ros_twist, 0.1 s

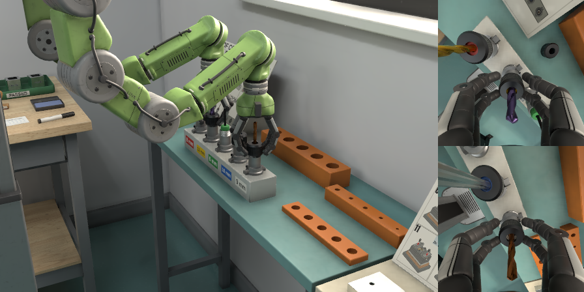R 505 -128 128, 0 0 -100, 93 -37 0, 36, tips 18 -26 147, 18 26 146, -18 27 147, -18 -26 146. L 506 118 128, 0 0 -100, 75 -66 0, 36, tips 18 26 146, 18 -26 146, -18 -26 146, -18 27 146. Base. Camera -125 -1180 655, 41 82 -39, 89 -45 -1

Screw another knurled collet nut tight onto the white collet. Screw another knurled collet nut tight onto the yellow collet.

right_twist: {linear: {x: 0.003, y: 0.000, z: 0.006}, angular: {x: 0.00, y: 0.01, z: 2.09}}
right_gripper: {position: 0.037}
right_thumb: {thumb_x: 0.000, thumb_y: 0.000, thumb_z: 0.000}
right_index: {index_x: 0.000, index_y: 0.000, index_z: 0.000}
right_middle: {middle_x: 0.000, middle_y: 0.000, middle_z: 0.000}
right_ring: {ring_x: 0.000, ring_y: 0.000, ring_z: 0.000}
left_twist: {linear: {x: 0.006, y: 0.000, z: 0.006}, angular: {x: 0.01, y: -0.04, z: 2.09}}
left_gripper: {position: 0.036}
left_thumb: {thumb_x: 0.000, thumb_y: 0.000, thumb_z: 0.000}
left_index: {index_x: 0.000, index_y: 0.000, index_z: 0.000}
left_middle: {middle_x: 0.000, middle_y: 0.000, middle_z: 0.000}
left_ring: {ring_x: 0.000, ring_y: 0.000, ring_z: 0.000}
cmd_vel: {linear: {x: 0.000, y: 0.000}, angular: {z: 0.00}}
